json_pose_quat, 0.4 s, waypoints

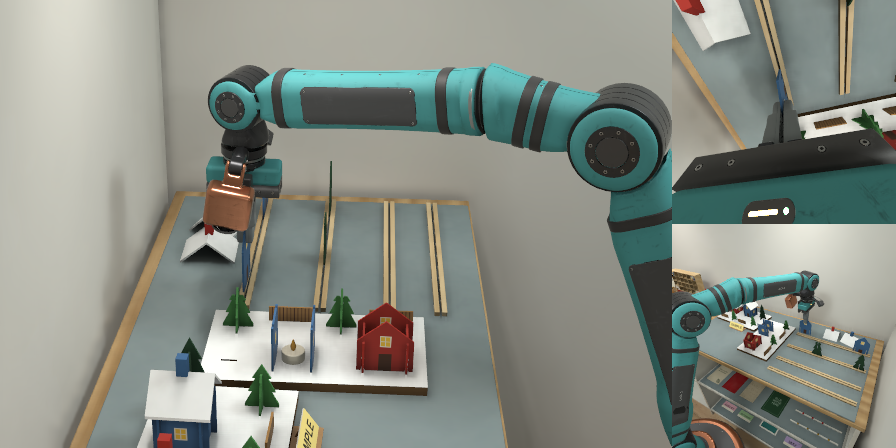R 697 -447 116, 0 0 -100, -96 28 0, 2. Base. Camera 916 1109 893, -21 -88 -44, -98 22 2
{"arm": {"position": [0.697, -0.447, 0.116], "rotation": [0.001, -0.599, 0.801, -0.001], "gripper": 0.002}, "base": [0.000, 0.000, 0.000]}

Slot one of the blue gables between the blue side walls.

{"arm": {"position": [0.686, -0.394, 0.170], "rotation": [0.000, -0.406, 0.914, 0.000], "gripper": 0.000}}
